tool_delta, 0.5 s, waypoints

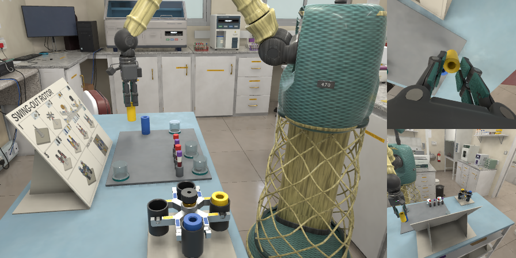R -250 322 1120, 0 100 0, -32 0 95, 31. Camera 475, 0 37 93, 100 -1 0

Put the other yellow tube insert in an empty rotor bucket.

R504407440500500496469
